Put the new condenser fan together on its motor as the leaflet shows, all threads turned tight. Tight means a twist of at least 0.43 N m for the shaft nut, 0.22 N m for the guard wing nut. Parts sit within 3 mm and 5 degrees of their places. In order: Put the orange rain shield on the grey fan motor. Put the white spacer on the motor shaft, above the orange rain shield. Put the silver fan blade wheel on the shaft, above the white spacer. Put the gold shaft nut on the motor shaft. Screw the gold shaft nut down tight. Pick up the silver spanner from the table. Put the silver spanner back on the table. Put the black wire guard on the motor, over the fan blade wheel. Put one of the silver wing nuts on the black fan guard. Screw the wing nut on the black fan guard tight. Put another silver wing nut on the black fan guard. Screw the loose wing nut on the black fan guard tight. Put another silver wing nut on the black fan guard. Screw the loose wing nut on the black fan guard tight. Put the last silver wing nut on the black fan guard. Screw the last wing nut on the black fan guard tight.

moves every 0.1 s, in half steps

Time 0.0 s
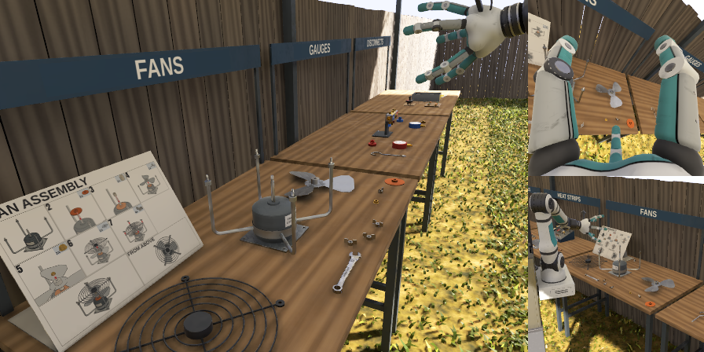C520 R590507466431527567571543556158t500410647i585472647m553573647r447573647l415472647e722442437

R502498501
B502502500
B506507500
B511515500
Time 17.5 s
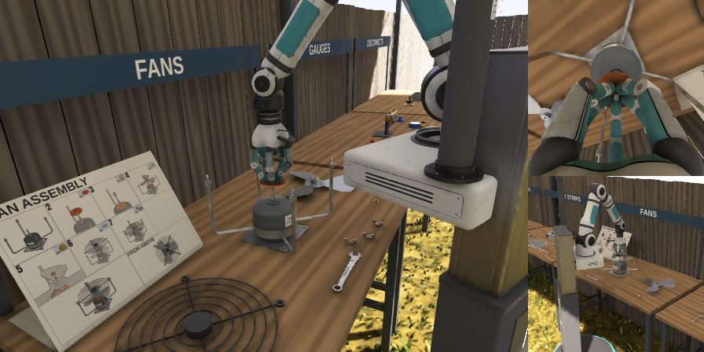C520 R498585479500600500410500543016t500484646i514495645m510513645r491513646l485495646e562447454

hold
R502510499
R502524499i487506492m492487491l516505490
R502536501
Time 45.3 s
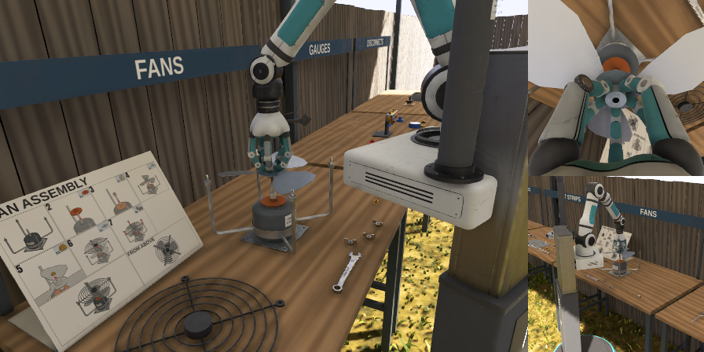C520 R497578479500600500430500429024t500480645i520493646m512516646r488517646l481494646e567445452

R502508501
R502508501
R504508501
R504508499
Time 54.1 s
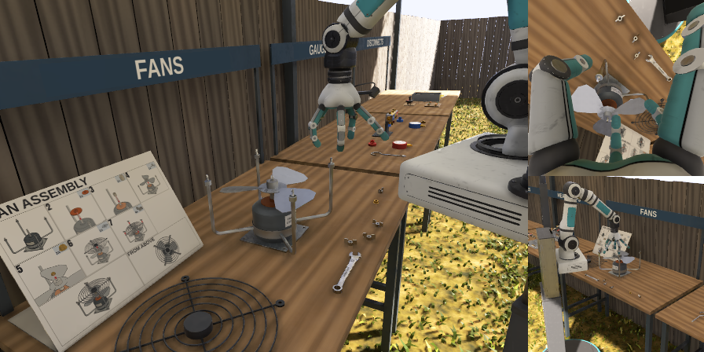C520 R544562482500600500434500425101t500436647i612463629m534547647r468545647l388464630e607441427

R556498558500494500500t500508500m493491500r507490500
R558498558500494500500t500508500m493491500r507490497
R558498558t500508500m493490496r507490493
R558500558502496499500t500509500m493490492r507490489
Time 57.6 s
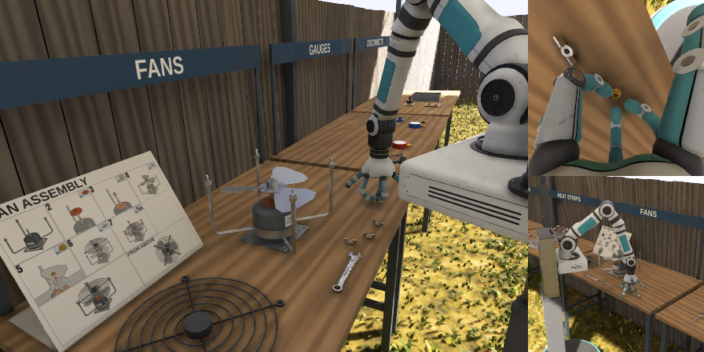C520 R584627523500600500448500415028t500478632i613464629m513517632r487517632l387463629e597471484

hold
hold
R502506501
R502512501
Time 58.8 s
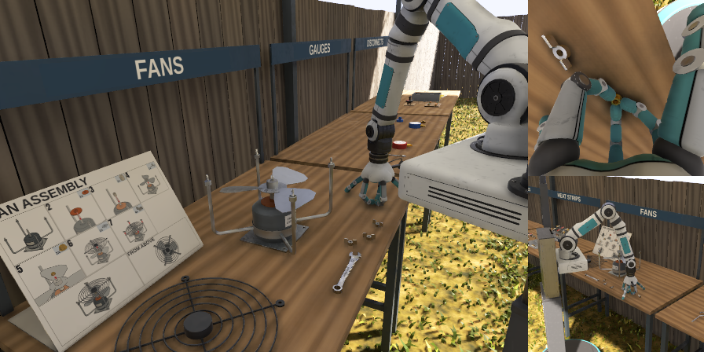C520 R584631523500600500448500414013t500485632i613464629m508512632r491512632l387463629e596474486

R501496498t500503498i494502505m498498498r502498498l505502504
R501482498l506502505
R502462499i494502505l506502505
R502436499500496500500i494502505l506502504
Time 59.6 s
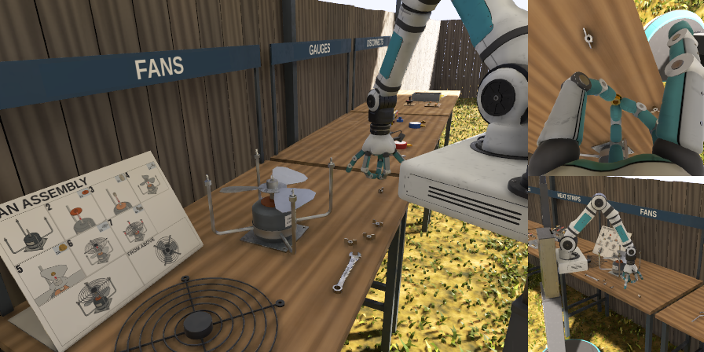C520 R583604523500600500460500408012t500486632i599468640m508511632r492512632l400468638e600458471

R479394488499472502500i495501503l503501502
R464400479499470502500
R450410473498470499500t500503498i496501502l503501502
R433426464498468499500
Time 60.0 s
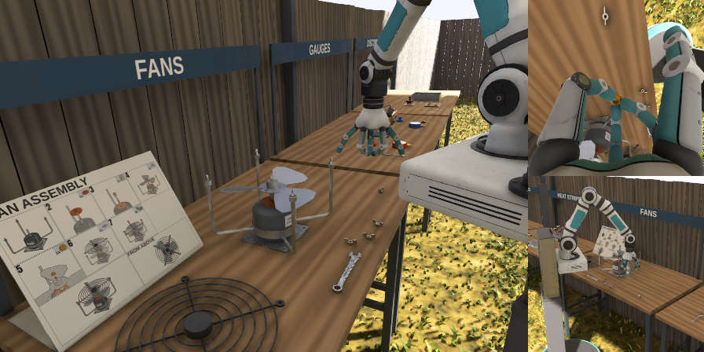C520 R574584518500600500481500402012t500486632i595469642m508511632r492512632l402468640e602449455

R420442458500466500500i498501501l503501502
R412462452500466500500
R408476451500466500500l503501502
R406488450498466501500
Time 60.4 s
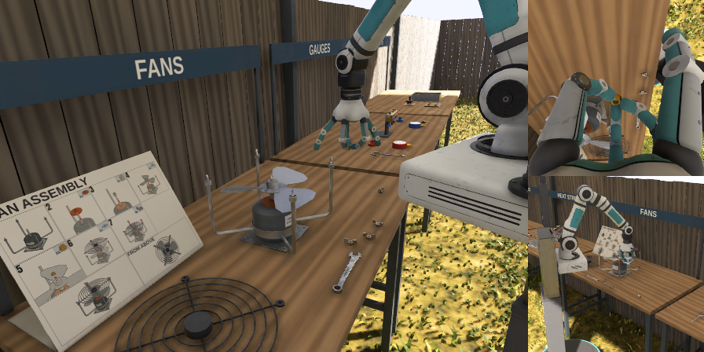C520 R557577510501600500503500400012t500486632i594470643m508511632r492512632l405469641e599446447

R406496450498466501500
R407500448499468502500
R407498448499468502500
R405498448499468502500
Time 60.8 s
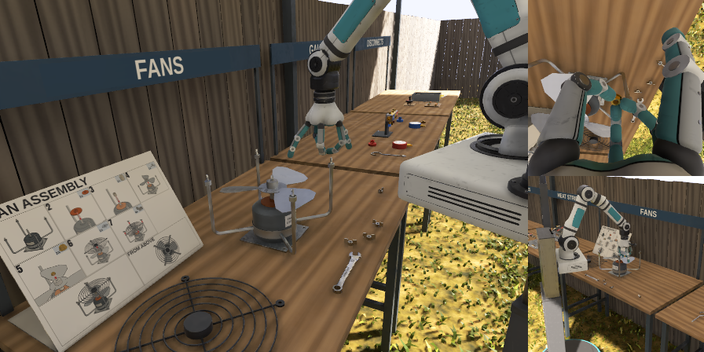C520 R534577497501600500530500405012t500486632i594470643m508511632r492512632l406470642e591447445

R407500448499468502500
R407500448499470502500
R406502450499472502500
R408506451499476502500
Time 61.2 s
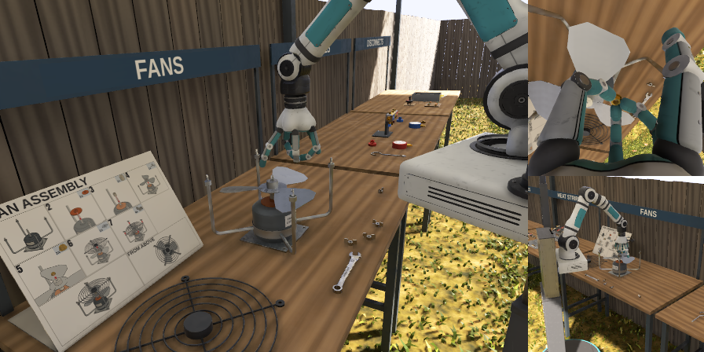C520 R513578487501600500550500414012t500486632i594470643m508511632r492512632l406470642e581451443

R413508454499478502500
R428512461498484501500
R446518470499488502500
R470520481499494502500
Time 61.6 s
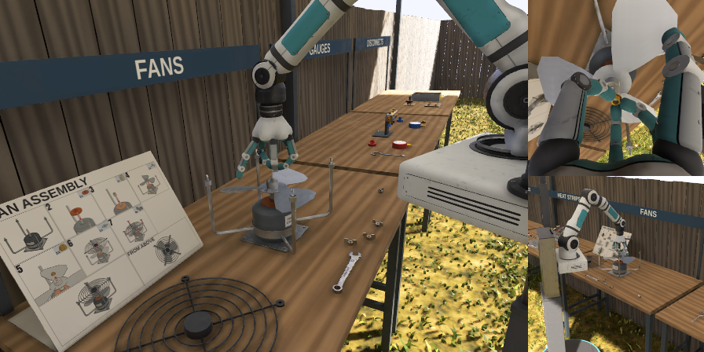C520 R498581479501600500560500420012t500486632i594470643m508511632r492512632l406470642e571456443

R488518490
hold
R502502501
hold
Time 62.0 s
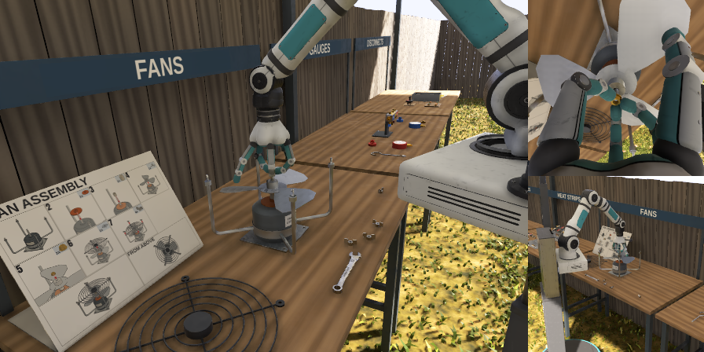C520 R497583479500600500560500420012t500486632i594470643m508511632r492512632l406470642e569457443

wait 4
R504496499
hold
R504498499
hold
hold
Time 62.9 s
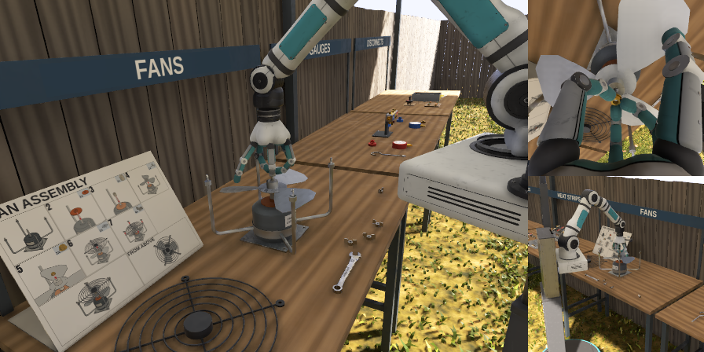C520 R498583479500600500560500420012t500486632i594470643m508511632r492512632l406470642e569457443

R504502501
R504506501
R504506499
R502504499
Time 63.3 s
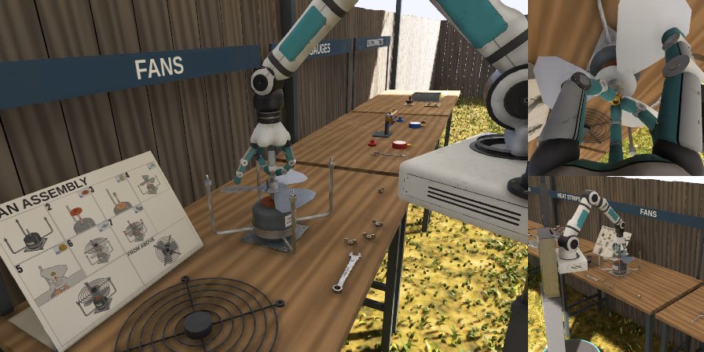C520 R498584479500600500560499420012t500486632i594470643m508511632r492512632l406470642e569458443

R502504499
R502504501
hold
R502500499
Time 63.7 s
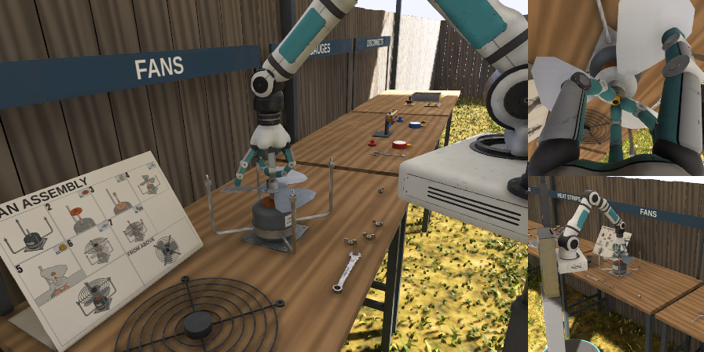C520 R498586479500600500560500420012t500486632i594470643m508511632r492512632l406470642e568458444

hold
hold
R504502501t500504497m499498499l501500501
R504506501
R502508499
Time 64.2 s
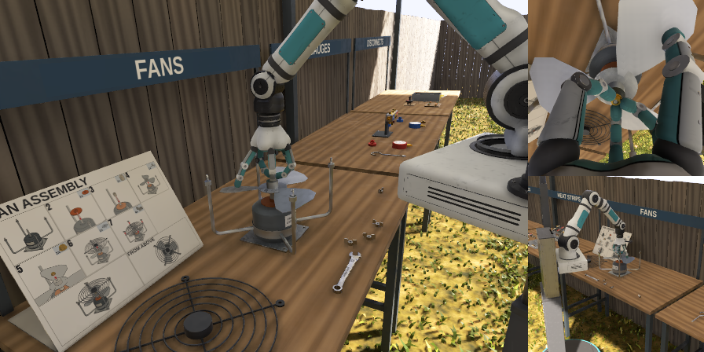C520 R498587479500600500560500420012t500486632i594470643m508511632r492512632l406470643e568459444

R502506499500506500500
R504502499500544500500
R504500499500584500500
R504500499500604500500t500503498m498499499r500496498
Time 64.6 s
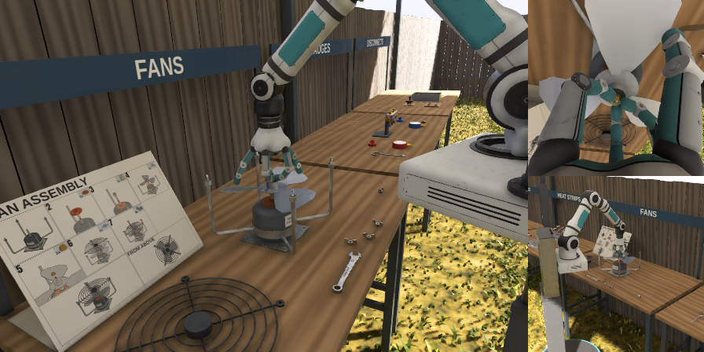C520 R498587479500600500523500403012t500486632i594470643m509511632r492512632l407470643e568459444

R504500499500608500500
R504498499500608500500
R504498499500608500500
R502498501500606500500
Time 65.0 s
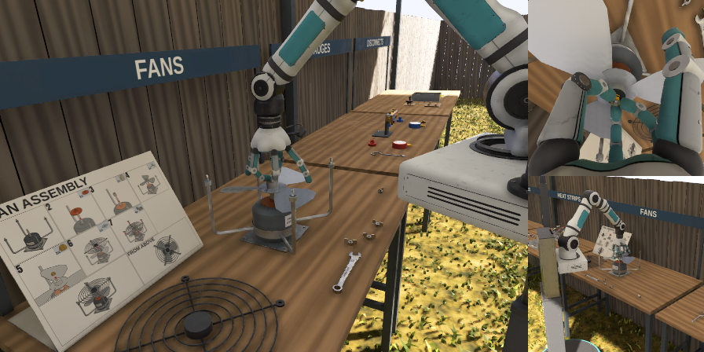C520 R498587479500600500447500415012t500486632i594470643m508511632r492512632l407470643e568459444

R504498501500606500500
R504498501500608500500
R504498501500608500500
R504498501500608500500
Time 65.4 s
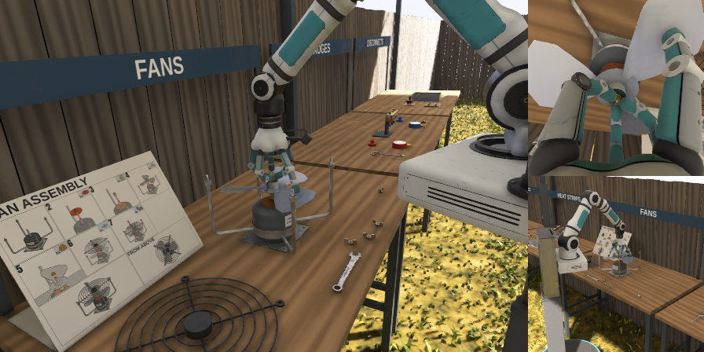C520 R498587479500600500403500478012t500487632i594470643m508511632r492512632l407470643e568459444

R504498501500608500500
R504498499500608500500
R504498499500608500500
R504498501500608500500
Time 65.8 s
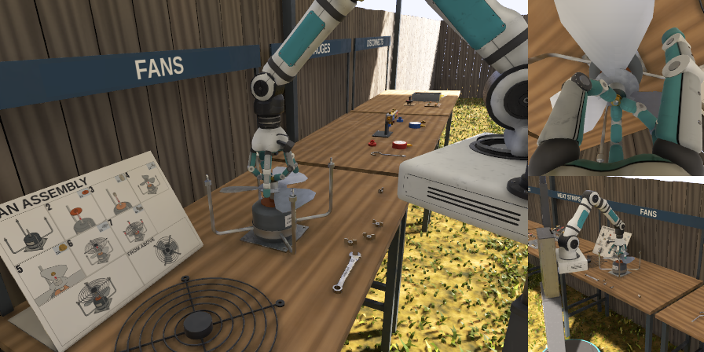C520 R497587479500600500416500554012t500487632i594470643m508511632r492512632l407470643e568459444

R504498501500608500500
R504498499500608500500
R504498499500608500500
R504498499500606500500
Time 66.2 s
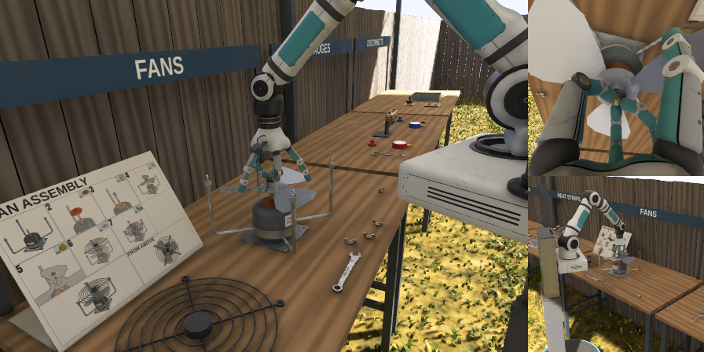C520 R498588479500600500479500598012t500487632i594470643m509511632r492512632l407470643e568459444

R504498499500606500500
R504498499500608500500
R504498499500608500500
R504498499500608500500
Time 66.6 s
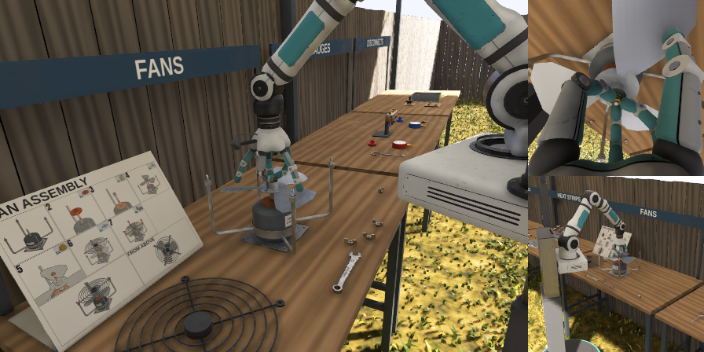C520 R498588479500600500546500589012t500487632i594470643m509511632r492511632l407470643e567459444

R504498499500608500500
R504498499500608500500m497499499
R504498499500608500500
R504498499502608501500
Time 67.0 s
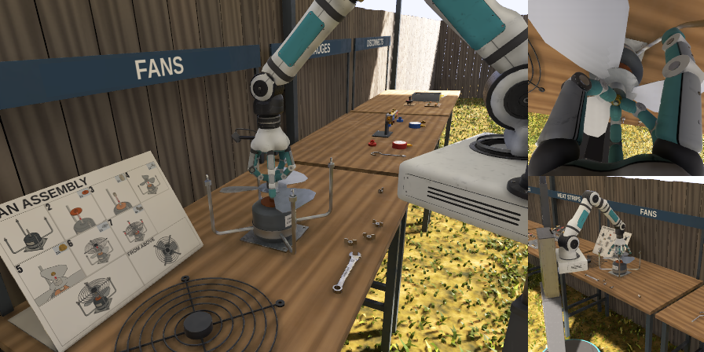C520 R498588479500600500598500520011t500486632i594470643m508511632r491511632l407470643e567459444

R504498499502602501500t500502499m498499499r501498499
R504498499500572500500t500501500m500499500r501500500
R504498499500538500500t500499500m501500500r500501500
R504498499500514500500m501501500
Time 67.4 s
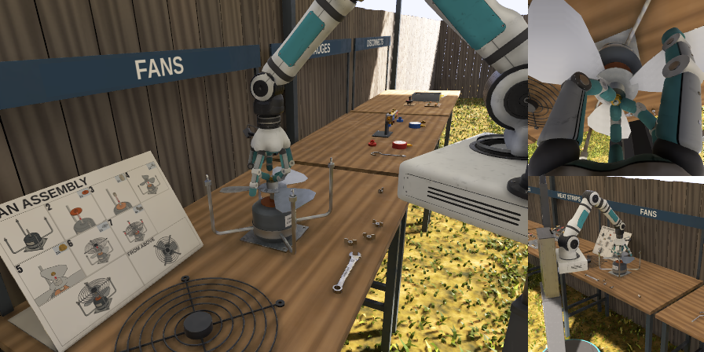C520 R498588479500600500597500475012t500485632i594470643m508511632r492511632l407470643e567459444

Rt500499500r499501500
R502498501t500499500m501502500r499502500
Rt500497500m502503500r498503500
Rt500497499
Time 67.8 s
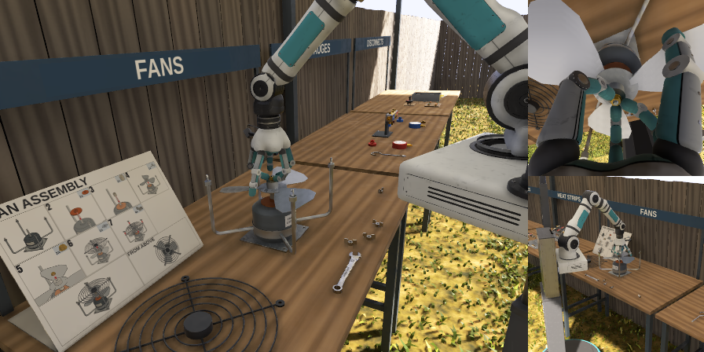C520 R498588479501600500597500475017t500483632i594470643m510513632r490513632l407470643e567459444

R502496499500492500500t500498500i504499497l495499497
R502494499500456500500i511496493l488496492
R502494499499416502500i513496492l487496492
R502496499499396502500i511496492l488496491
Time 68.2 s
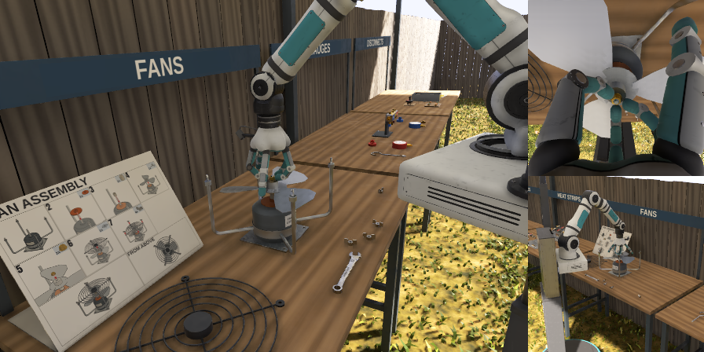C520 R498587479500600500599500515020t500482632i605466636m510515632r489514632l395466636e568459444

R504496501500394500500i509497493l491497493
R502498501500392500500i506498494
R502498499500392500500l494498494
R502498499500392500500l496499497
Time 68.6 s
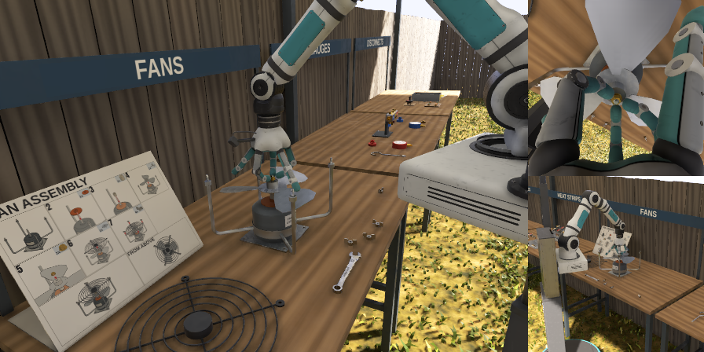C520 R498587479500600500559500581020t500482632i609465632m510515632r489514632l389464631e568459444

R504498499500394500500
R504498501500394500500i502499498l498499498
R502498501500392500500i502499498
R502498501500392500500
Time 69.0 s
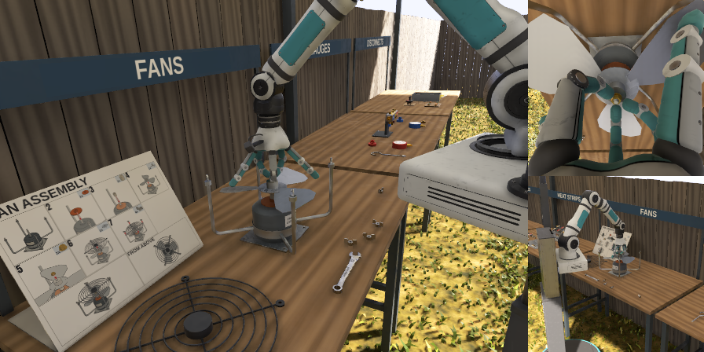C520 R498587479500600500484500599020t500482632i608465634m510515632r489514632l387463629e568459444

R502498499500392500500
R504498499500392500500
R502496499498394499500
R502498499498394499500
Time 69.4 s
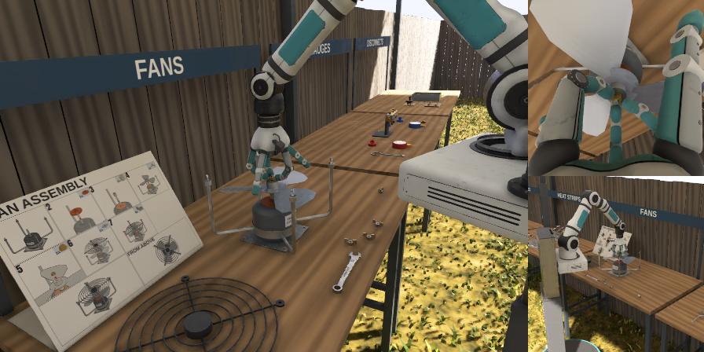C520 R497587479500600500419500558020t500482632i608465634m510515632r489514632l387463629e568459444

R502498501500392500500
R504498499500392500500
R504498499500392500500
R502498499499392502500
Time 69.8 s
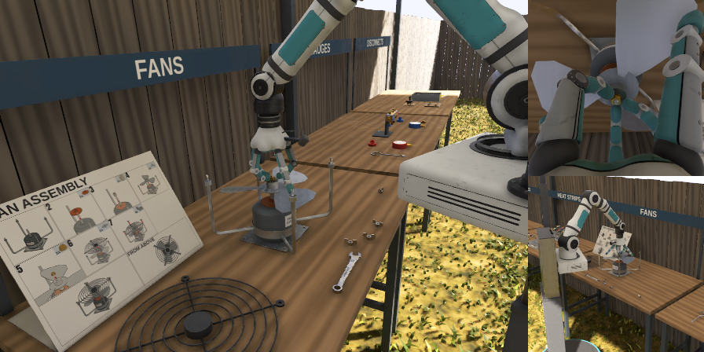C520 R498587479500600500402500482020t500482632i608465634m510515632r489514632l387463629e568459444

R502498501499394502500
R502498501500394500500
R502498499500392500500
R502498499500392500500
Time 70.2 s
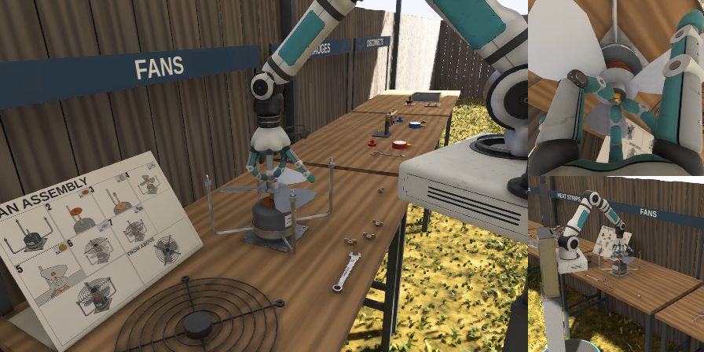C520 R497587479500600500435500424020t500482632i608465634m510515632r489514632l387463629e568459444

R504496499500392500500
R504498499500392500500t500501500i505499495m500499500
R502498499499394502500t500504500m498497500r502497500
R502498499499394502500t500505500m497496500
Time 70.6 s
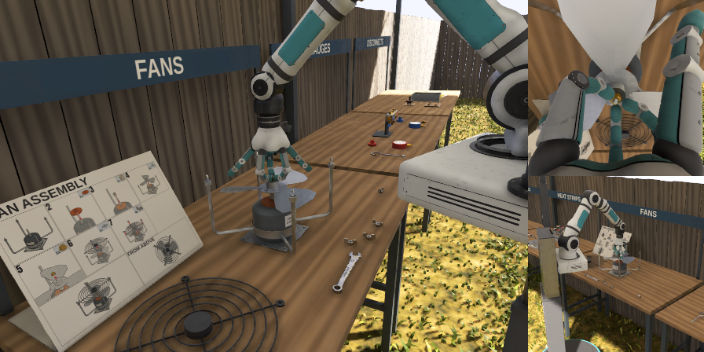C520 R497587479500600499518499402017t500484632i608465633m510513632r490513632l387463629e568459444

R504496501502424501500r503496500
R504498501502466501500t500501500m499500500r500500501
R502498499t500501499i504499496m500499499r501499499l501501501
Rt500503497i501499499m498497497r502498497l504501503
R502498499500502500500t500506495i498500502m497496496r503496496l507502506
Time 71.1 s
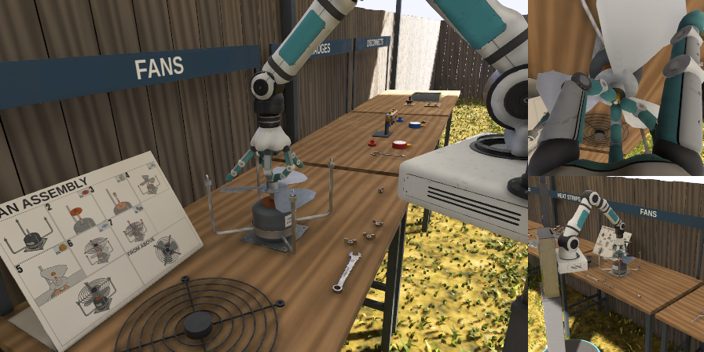C520 R498587479500600500542500409012t500486632i608465634m508511632r492511632l389464631e568459444

R502498499500532500500t500505496i495501504l506502505
R502498499500574500500t500505497i495502504m497496497l506502505
R504498499500598500500i495502504l506502505
R504498499500604500500i496501503l506502505
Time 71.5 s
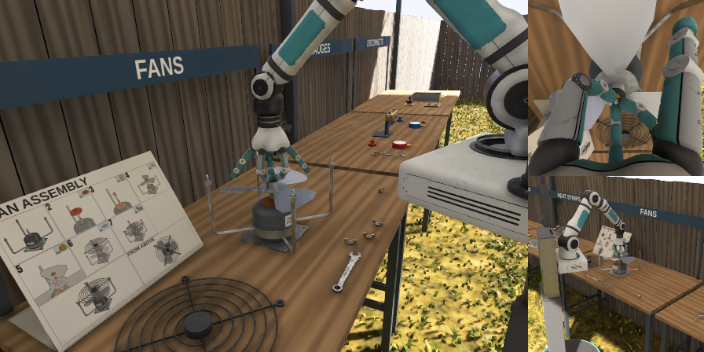C520 R498587479500600500499500400010t500487631i603467638m508510631r493510631l396466636e568459444

R504498499500606500500i497501502r502497498l506502504
R502498499500608500500l505502503
R502498499500606500500
R502498499500606500500i498501501l504501502
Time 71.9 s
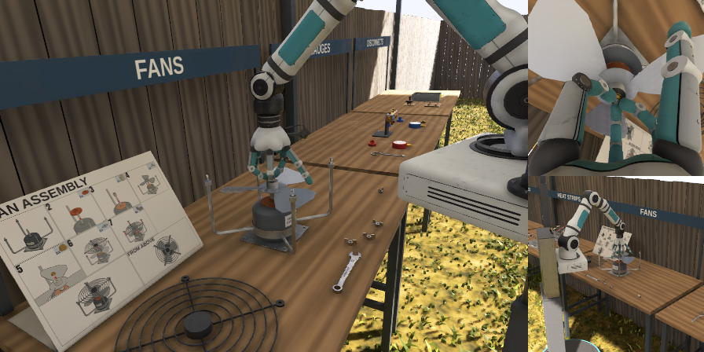C520 R498587479500600500429500430010t500488631i600468640m508510631r492510631l402468641e568459444

R504498499500606500500i497501502l505502503
R504498499500606500500
R504498499500606500500i496501502l505502502
R502498499500606500500
